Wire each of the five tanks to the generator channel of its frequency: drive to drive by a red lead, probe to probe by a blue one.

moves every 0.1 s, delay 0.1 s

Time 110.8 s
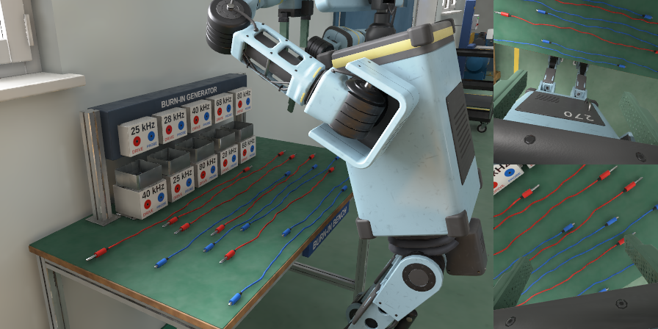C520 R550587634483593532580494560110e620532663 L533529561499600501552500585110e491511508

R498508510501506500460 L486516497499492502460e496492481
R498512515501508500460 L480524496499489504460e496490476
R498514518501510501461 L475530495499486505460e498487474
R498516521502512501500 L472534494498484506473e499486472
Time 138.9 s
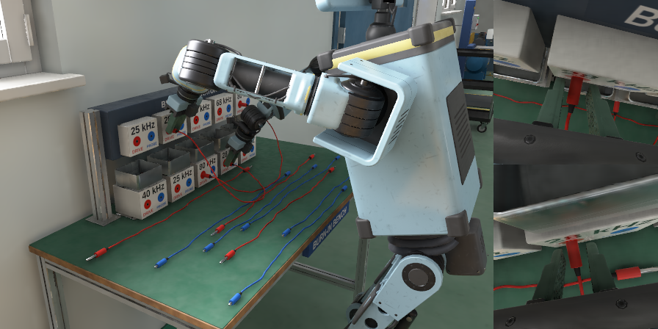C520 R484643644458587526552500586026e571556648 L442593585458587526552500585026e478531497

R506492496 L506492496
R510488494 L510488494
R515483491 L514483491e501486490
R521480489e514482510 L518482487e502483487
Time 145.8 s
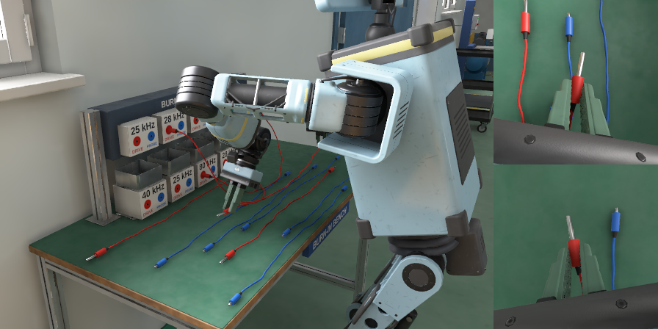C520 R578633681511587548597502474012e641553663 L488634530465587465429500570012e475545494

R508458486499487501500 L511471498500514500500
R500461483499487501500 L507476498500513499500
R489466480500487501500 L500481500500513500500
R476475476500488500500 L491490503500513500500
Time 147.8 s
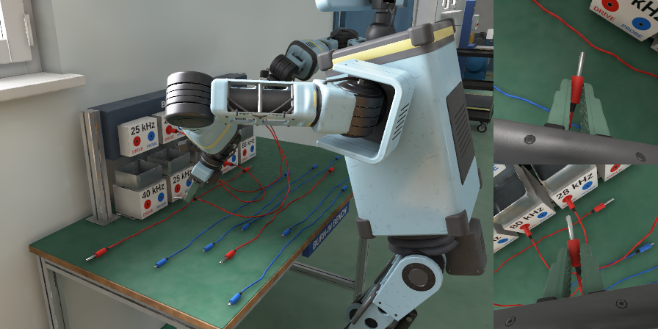C520 R507597621461587530574510567012e585536655 L458631538452587512524500597012e474545467

R455493469500487502500 L484515502500513500500
R457494475499488502500 L482513504501512501500
R461499484499490501500 L482515506500511500500
R466499494500492501500 L481511509500509500500
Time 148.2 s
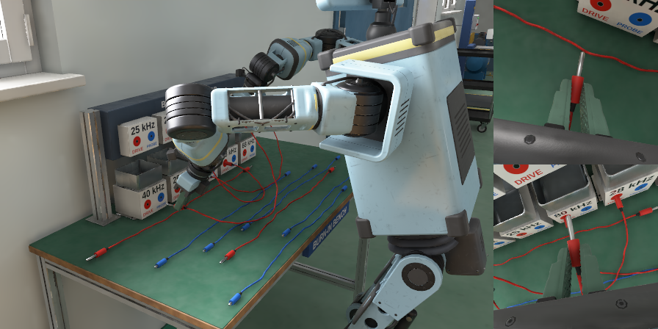C520 R486594607455587521558511580012e568536644 L450638539455587522544500590012e474550463

R474501501500494501500 L482508511500506500500
R483501504500496501500 L487505509500504500500
R490501505 L492503506e499506503
L496501502
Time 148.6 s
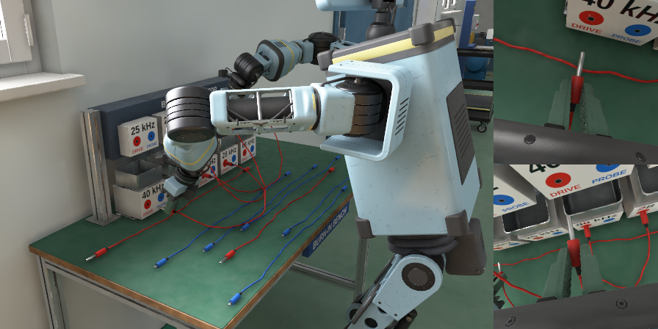C520 R476594607453586517552512585012e565538641 L443641543458587525551500586012e474551466

R499500501 L499501500
hold
hold
hold
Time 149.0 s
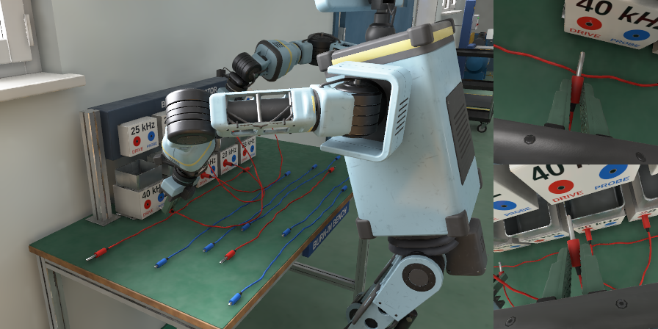C520 R475594608452586517552512585012e565538641 L442642544458587525552500586012e473553466

hold
hold
R496500502 L496500503
R492499504 L492500506
R488499507 L488501508
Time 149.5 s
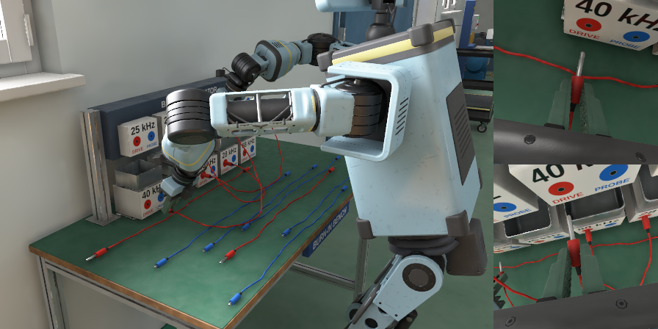C520 R473594609453586517552512585012e564538640 L440642545458587525552500586012e473553467

R486499508 L486501509
R487499507 L487500509
R489499506 L489499507
R491500506 L491499505
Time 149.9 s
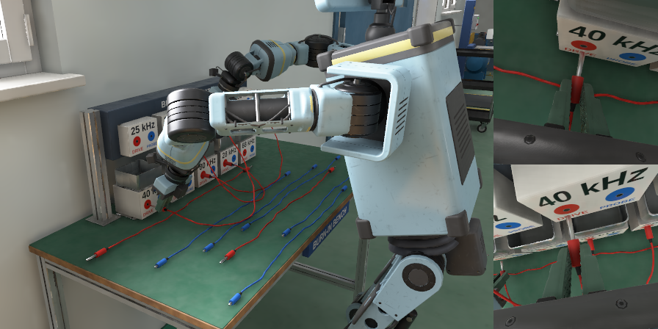C520 R469594612453586517552512585012e562539639 L435642548458587525552500586012e473554471

R491500505 L492500506
R491500505 L491500506
R491501505 L491501506
R491500506 L491500506
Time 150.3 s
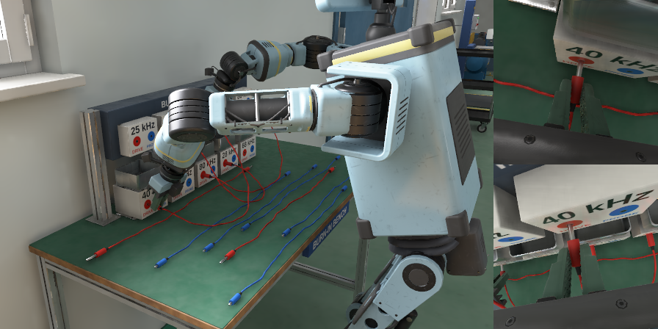C520 R465594614453586517552512585012e560540637 L432642550458587525551500586012e473554474

R490500506 L489500508
R489500507 L489500508
R487500508 L487500509501501501500
R485501509 L484500511
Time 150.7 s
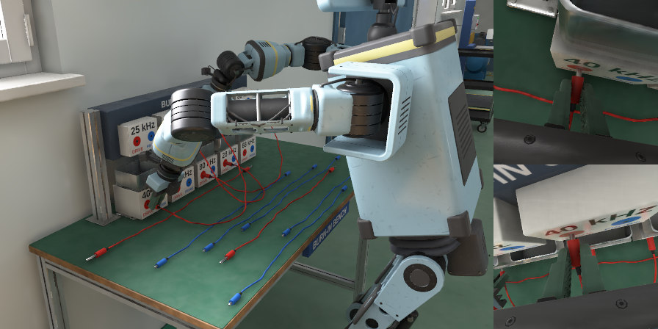C520 R462594615454587517552511585012e559541635 L430642551459588524551501586012e473555476

R486501508 L484501511
R486501508 L487501510
R484501509 L485500510
L485500511
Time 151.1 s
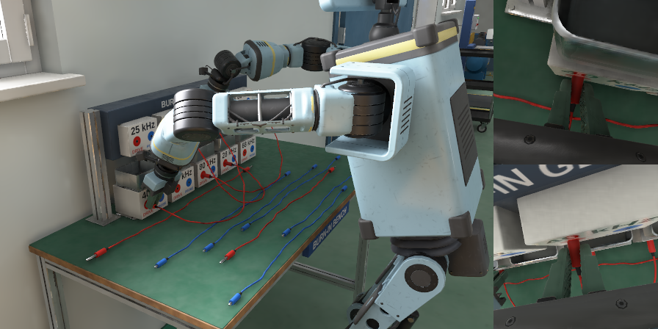C520 R461594616455588517552511585013e557542633 L428642552459588524551501586012e473556479

hold
R487501508
hold
R487501507 L486500510
R491501505 L490500508
R495501503 L494500505
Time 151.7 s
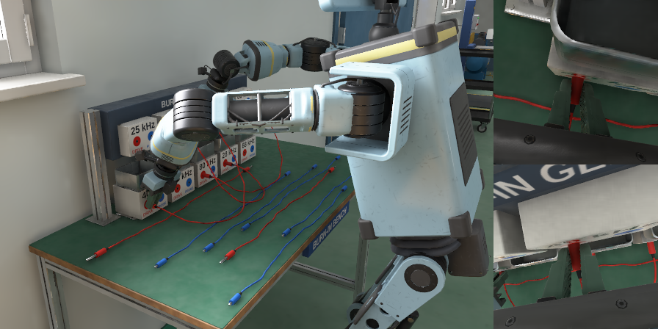C520 R461594616455588517552511585012e557542633 L428642552460589523552501586012e473555479

R498501501 L498500503
R501500499 L501500501
R502500499 L502499500
Le500497499
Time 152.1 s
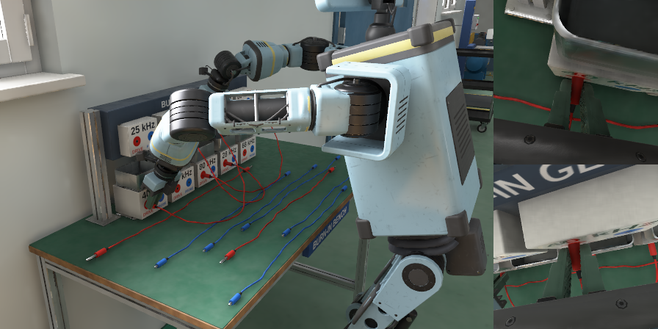C520 R460594616453586517552511585012e558541635 L428642552458587525552501586012e473555477

hold
hold
R502500499500499500514 L502499500501500500514
hold
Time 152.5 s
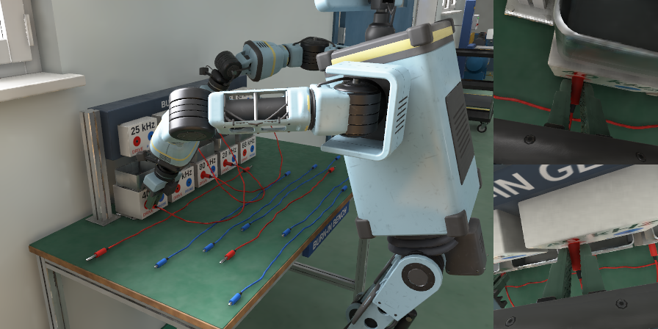C520 R460594616452586517552512585012e559541635 L428642552458587525552500586015e473554477

hold
hold
hold
R500500500 L500500500
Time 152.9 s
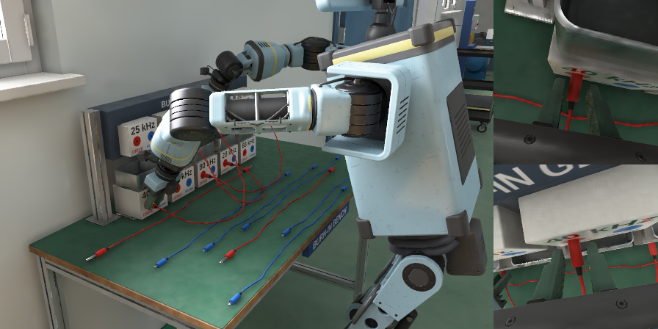C520 R461594616452586517551512585026e559541635 L429641552458587526552500586026e473554477

R502498499 L502498499
R506494498 L505494497
R509490496 L508490495
R514485494 L512485491
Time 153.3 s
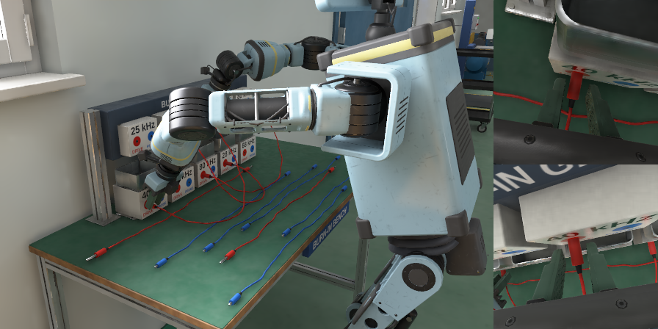C520 R463592616452586517551512585026e560540636 L430640551458587526552500586026e473553474

R518482491 L517481488
R523482490500500499500e512483508 L522479483499500500500
R528484488500500498500 L527479479499500499500
R532487487500501498500 L532480473
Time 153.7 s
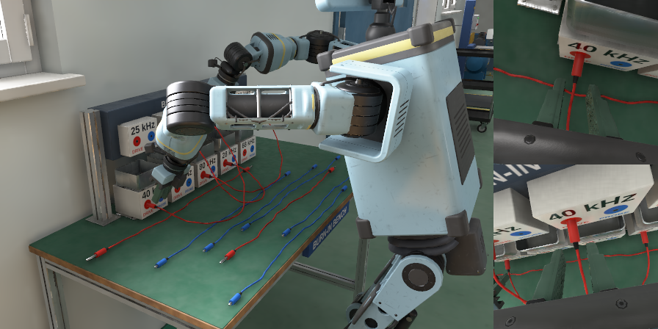C520 R471585612453586517551511585026e565533640 L438632545458587525552500586026e474547464

R535491485501501497500 L536482469499500498500
R535492486501501497500 L535483468499499498500
R534495490501502497508 L531485468499498498508e510499465
R530502497501505497500 L520489472499494499500e509503471
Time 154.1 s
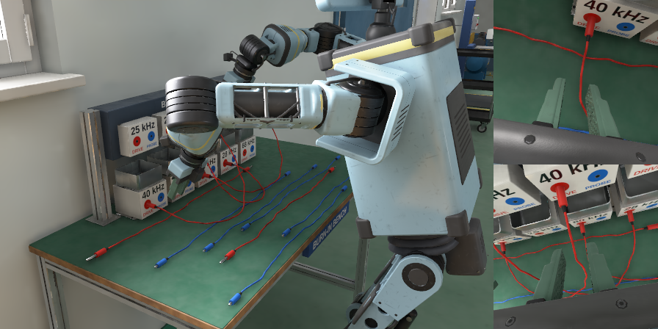C520 R486581606456588519553509584026e571529644 L453624533459588524551500586026e478544448

R525509504501508498500 L508493476499490499500
R519515513501511499500 L496498481499486500500
R516522519501514498500 L487503485499483500500
R514524522501516499500 L482504486499481501500
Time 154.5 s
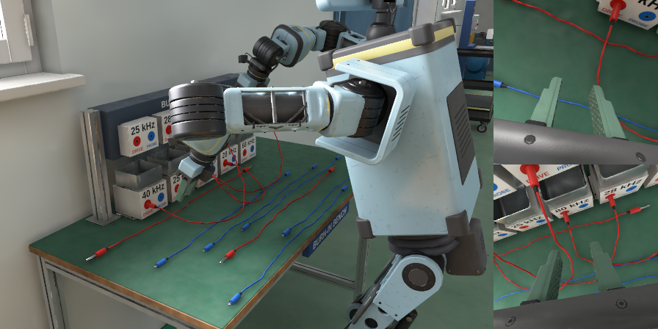C520 R495584608460588524562506578034e574529646 L457621524457589518539500592034e480545443

R513524522501516499500 L480503487500481501500
R513524522501516499500 L481503487500481501500
R513523522501516499500 L481503486500481501500
R514524523501516500500 L481504486499481501500
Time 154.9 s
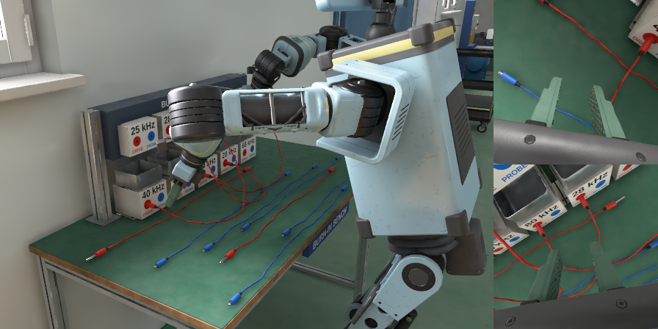C520 R501595617468588534579504562034e575533649 L449623518453588505512500599034e479546444

R514524523501516500500e505508505 L482503486499481500500e497499508
R514524522501515499500 L483503487500481500500
R513523521501515499500 L482503487500481501500
R512524521501516499500 L481505487500481501500
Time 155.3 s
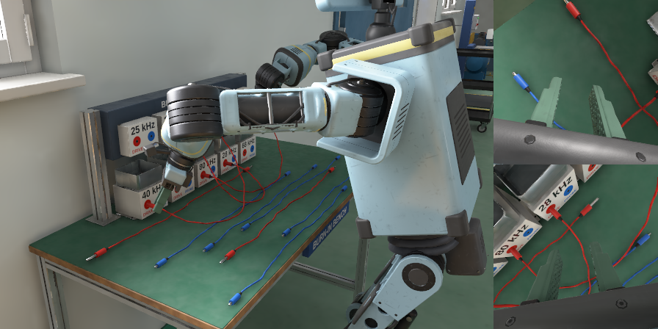C520 R508606628479588543592503539034e578539651 L440625511454588490479501598034e478547448

R509525520501516499500 L479505488500481501500
R504524519501516500500 L477506490499482501500
R499525518501516500500 L475508491499482501500
R493526517501515499500 L473510493500481501500
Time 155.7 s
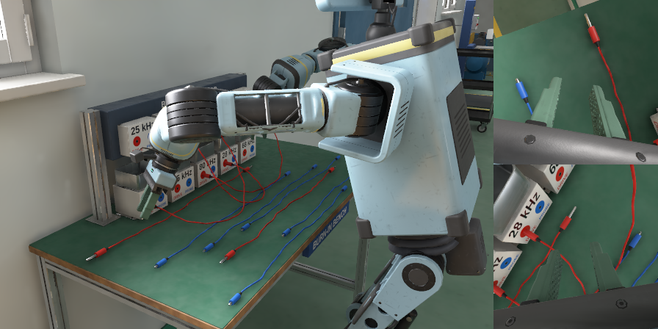C520 R511617637491588547599502515034e576546651 L431627506458587476453501588034e476549453

R490526516501515499500 L471510494500481501500
R489525516501516500500 L470511495500481501500
R489525516501516500500 L471511496500482501500
R489527515501514500500 L473513497500483501500
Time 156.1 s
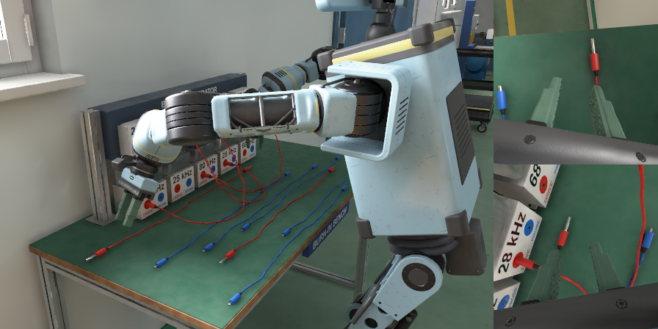C520 R508627643502587549600500494034e571552648 L420631503464587466432501573034e474553461

R489527513501512500500 L475516498499485501500
R489525511501509500500 L480517500499488501500
R490522508500507500500 L485517502500492501500
R493516505500504500500 L491514502500495501500
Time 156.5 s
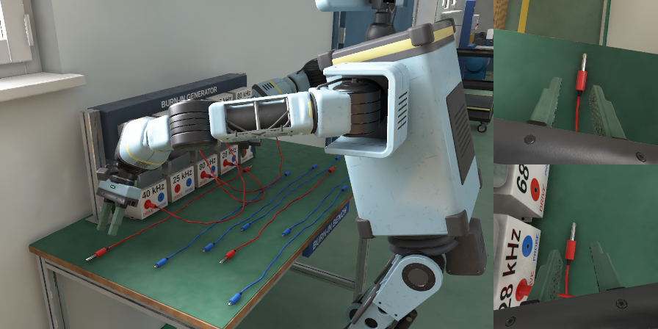C520 R502640650513586549597500475034e563562640 L408638502473587458416501555034e474562478

R496510503 L495510502
R498505502
L500502500
L500500500
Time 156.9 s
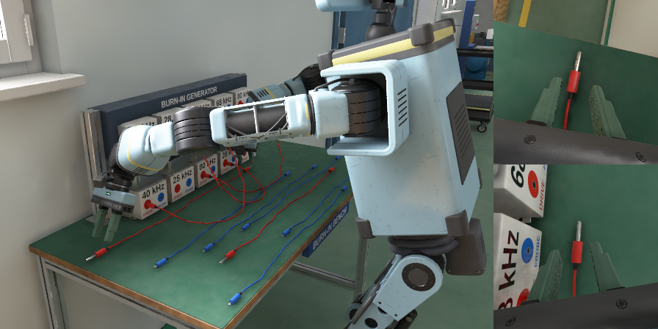C520 R501644651514587548596500472034e562564638 L406642503474586457415500552034e475565481

R500500499500501500500
hold
R500500500500500500500
R500500501500500500494 L500501500500500500489
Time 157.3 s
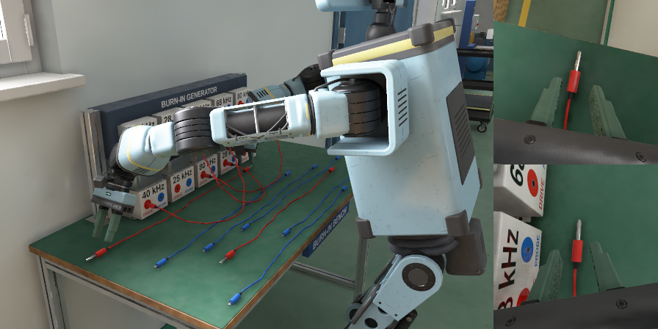C520 R501644650514587548596500472034e562564638 L406642503474586457415500552034e475565481

R500503501 L498504498
R500507501500501500500 L497508496
R500511502500502500500 L497512494500501500500
R500513502500502500500 L497514494
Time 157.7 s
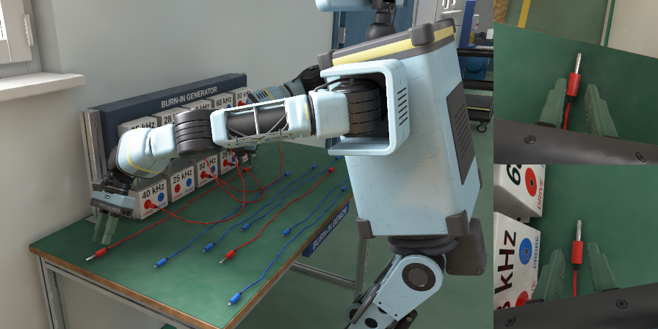C520 R501645651515586548596500471028e562565637 L405644502474586457415500552023e475566482

R500514501500502500500 L498515496500501500500
R500513500 L499513499
R500510500 L500510500
R500507500 L500507500
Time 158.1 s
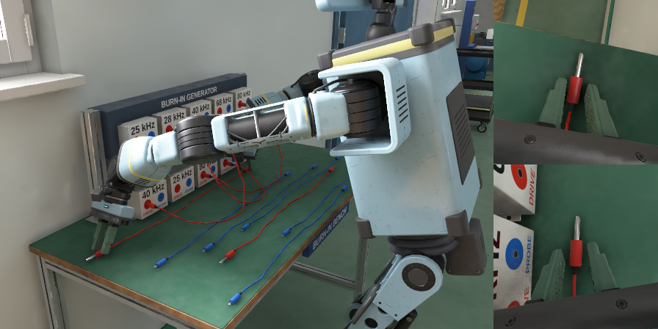C520 R501651651516586548595500468028e560569635 L405650500473586457415500553023e476570483

hold
hold
hold
hold
R499501500500500500472 L500503500500500499477
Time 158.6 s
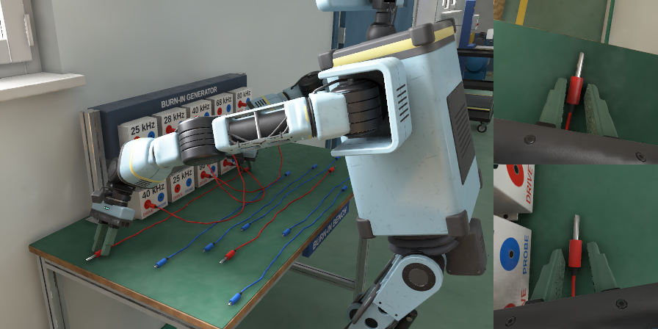C520 R501652651516586548595500468028e560570634 L405651500473586457415500553023e476571484

hold
L500503500
hold
hold
hold
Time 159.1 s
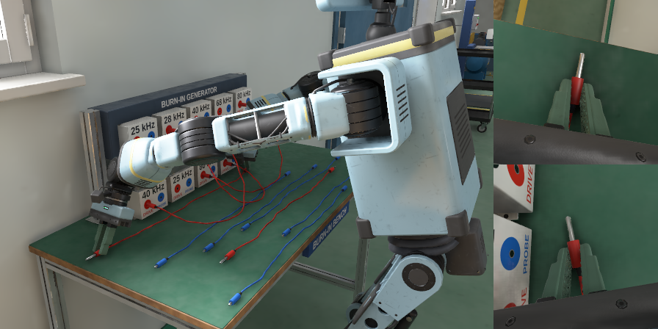C520 R501652651516586548595500468013e560570634 L404651501473586458415500553013e476571485

L501502499
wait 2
R502498499 L503499498500501500500
R504494498500499500500 L505495497
R507486495500498501500 L508488495501502500500
R511481492500498501500 L512483493501503500500
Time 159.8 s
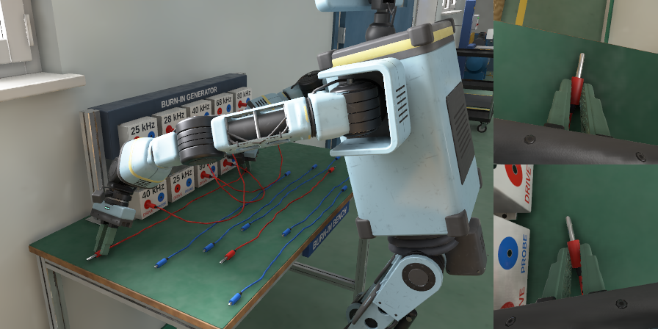C520 R502651651515586548595500469013e562568637 L406650500472586458416500555013e475568479

R518480488499497501500 L519481488500504499500e496475465
R524481484499495501500 L526482484500505499500
R531483481499495501500 L533484480501506500500
R536487478499495501500 L538487476501506500500
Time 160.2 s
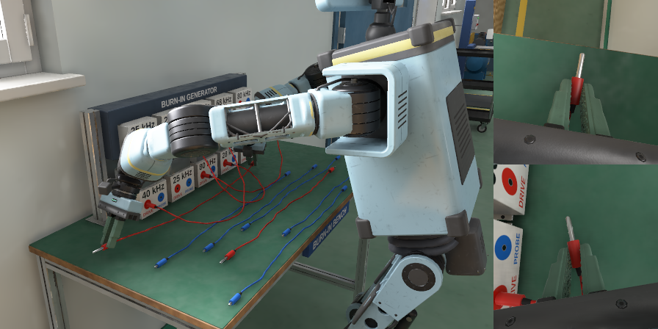C520 R508643646511587548597502474013e568562644 L413643496470587460420499560013e474560466

R539489476499494502500e522487518 L542489473500507499500
R541491474499493502500 L544490472500508499500
R542491473499493502500 L545491472501508500500
R542490473499493502500 L545489472501508500500
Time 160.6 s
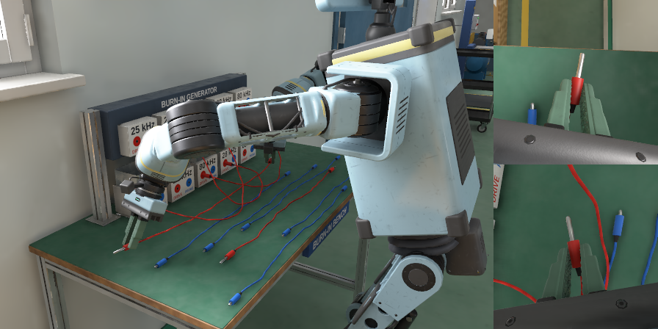C520 R525638636503588548599505484013e578557652 L431637485466587465427499568013e479553444

R538487475499493501500 L542484474500509500500
R534484477499493500500 L538479478500509500500
R526478480498493499500 L530470484501510500500
R519474482498493498500 L524462490501511499500
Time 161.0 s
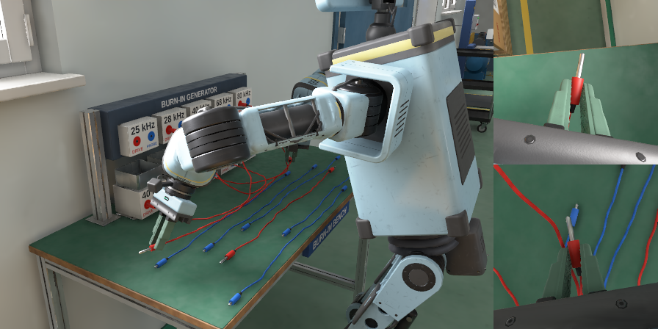C520 R541632625496588546600507494013e585554657 L450631475461587471436497577013e490552424

R508475481498492498500 L517459498500512499500
R497480479498491500500e490485495 L509462507500513500500
R483487475498489502500 L501471517501513500500
R471495470498488503500 L496479526501514500500
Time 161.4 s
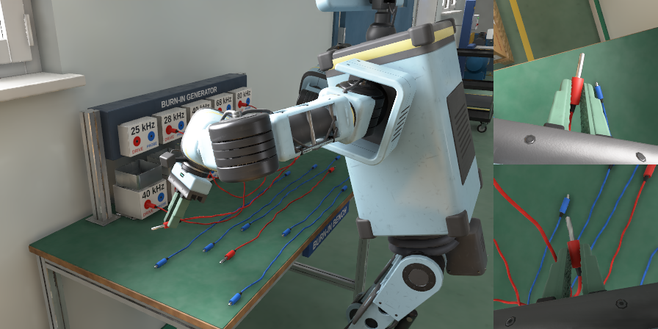C520 R545622616492590543600506506013e585548657 L458614474456588480452496587013e501551413

R462502465498487505500 L492486533501515500500e485489515
R458506463498486507500 L489490538502515500500
R457507462498486507500 L488491539502515500500
R456507462498486507500 L490492539502515500500
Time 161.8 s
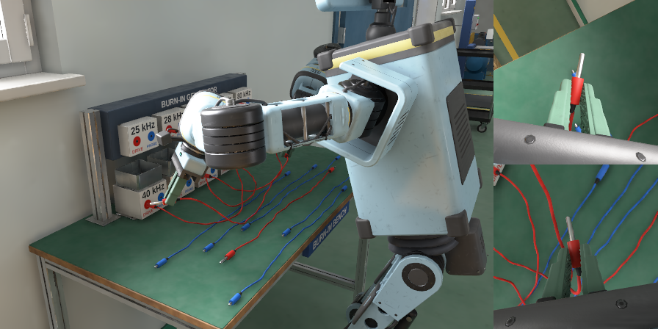C520 R531621602478590538596513525013e572549648 L455607487453588491471494596013e495547418

R456506461497485507500 L489491539502516501500
R457507462497485507500 L490491539502516500500
R456508465497486507500e479506477 L490490539502515500500
R456509470497486507500 L491490539502515500500e488488521
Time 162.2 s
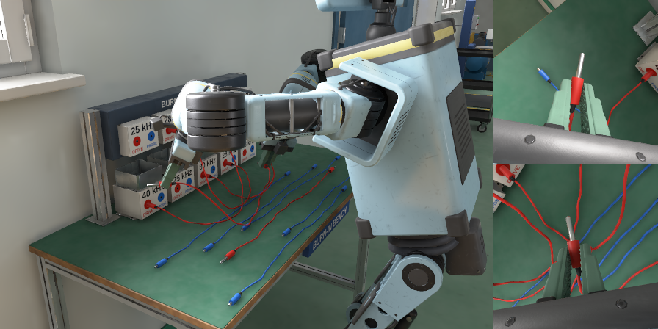C520 R512624585462588529587523544013e560553637 L450603504452588505494492600013e488543427

R456512482498485507500 L492490540502517500500
R456516495498484507500 L494488541502517500500
R457521509497484506500 L496489542502518500500
R456522518497484506500 L497486542502518501500
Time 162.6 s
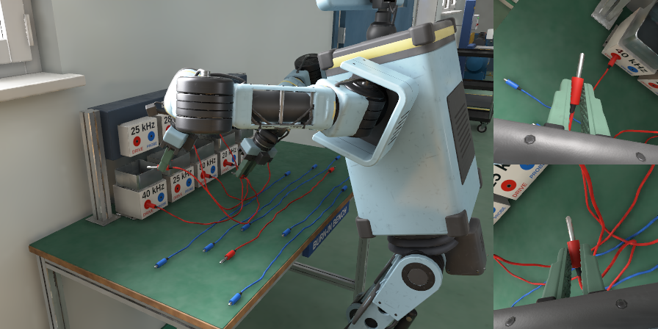C520 R493630576449584516573533560013e555556631 L446599521455588518519489598013e483539437

R458522519498485505500 L497487539502517501500
R461521514498487505500 L495490535502515500500
R465517504498490504500 L492494528502512500500
R468513495499493503500 L489497522501509500500
